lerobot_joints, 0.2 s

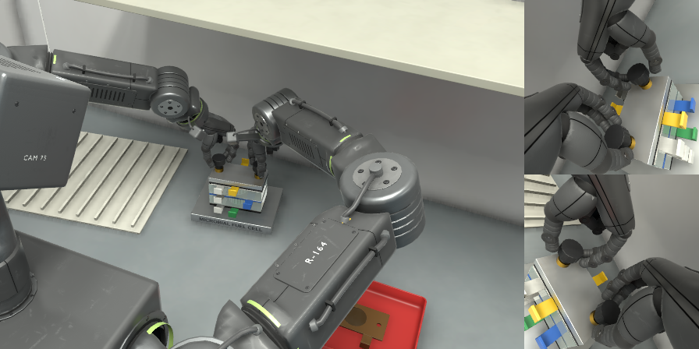R joints 106 25 -110 81 91 -47 27, 626 -43 924, -1 -2 -100, 84 54 -2, 29, tips 11 18 105, 21 60 106, 5 60 106, -8 34 49, -18 34 44. L joints 112 23 -118 85 91 -43 36, 614 38 924, -1 2 -100, -87 49 2, 27, tips 15 -19 104, 20 -59 105, 5 -59 105, -8 -34 50, -18 -33 45. Torso joints 617. Base. Camera -170 -349 1575, 74 27 -62, 38 -92 4
{"right_j1.pos": 106.1, "right_j2.pos": 24.5, "right_j3.pos": -110.0, "right_j4.pos": 80.8, "right_j5.pos": 90.8, "right_j6.pos": -46.6, "right_j7.pos": 26.7, "right_grip.pos": 36, "right_thumb_x.pos": 11.3, "right_thumb_y.pos": 18.0, "right_thumb_z.pos": 104.9, "right_index_x.pos": 20.5, "right_index_y.pos": 59.7, "right_index_z.pos": 105.7, "right_middle_x.pos": 5.1, "right_middle_y.pos": 60.0, "right_middle_z.pos": 105.6, "right_ring_x.pos": -8.0, "right_ring_y.pos": 34.3, "right_ring_z.pos": 48.6, "right_little_x.pos": -18.2, "right_little_y.pos": 34.3, "right_little_z.pos": 43.7, "left_j1.pos": 111.9, "left_j2.pos": 23.1, "left_j3.pos": -118.0, "left_j4.pos": 85.1, "left_j5.pos": 91.0, "left_j6.pos": -42.6, "left_j7.pos": 35.9, "left_grip.pos": 34, "left_thumb_x.pos": 14.9, "left_thumb_y.pos": -19.1, "left_thumb_z.pos": 104.5, "left_index_x.pos": 20.4, "left_index_y.pos": -58.9, "left_index_z.pos": 105.5, "left_middle_x.pos": 4.8, "left_middle_y.pos": -59.0, "left_middle_z.pos": 105.4, "left_ring_x.pos": -7.9, "left_ring_y.pos": -33.6, "left_ring_z.pos": 49.7, "left_little_x.pos": -18.2, "left_little_y.pos": -33.3, "left_little_z.pos": 44.6, "t1.pos": 616.9, "forward.pos": 0.0, "left.pos": 0.0, "turn_left.pos": 0.0}

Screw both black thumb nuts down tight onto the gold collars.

{"right_j1.pos": 95.8, "right_j2.pos": 24.4, "right_j3.pos": -95.4, "right_j4.pos": 66.9, "right_j5.pos": 112.0, "right_j6.pos": -55.6, "right_j7.pos": -27.7, "right_grip.pos": 36, "right_thumb_x.pos": 11.6, "right_thumb_y.pos": 18.5, "right_thumb_z.pos": 104.9, "right_index_x.pos": 20.5, "right_index_y.pos": 59.7, "right_index_z.pos": 105.7, "right_middle_x.pos": 5.1, "right_middle_y.pos": 60.1, "right_middle_z.pos": 105.5, "right_ring_x.pos": -8.1, "right_ring_y.pos": 33.8, "right_ring_z.pos": 52.5, "right_little_x.pos": -18.2, "right_little_y.pos": 33.3, "right_little_z.pos": 46.9, "left_j1.pos": 117.4, "left_j2.pos": 14.5, "left_j3.pos": -124.7, "left_j4.pos": 86.4, "left_j5.pos": 81.2, "left_j6.pos": -54.4, "left_j7.pos": 79.9, "left_grip.pos": 33, "left_thumb_x.pos": 13.9, "left_thumb_y.pos": -19.4, "left_thumb_z.pos": 104.5, "left_index_x.pos": 20.1, "left_index_y.pos": -58.6, "left_index_z.pos": 105.2, "left_middle_x.pos": 4.8, "left_middle_y.pos": -59.3, "left_middle_z.pos": 105.4, "left_ring_x.pos": -7.9, "left_ring_y.pos": -33.6, "left_ring_z.pos": 50.9, "left_little_x.pos": -18.2, "left_little_y.pos": -33.3, "left_little_z.pos": 45.1, "t1.pos": 617.0, "forward.pos": 0.0, "left.pos": 0.0, "turn_left.pos": 0.0}
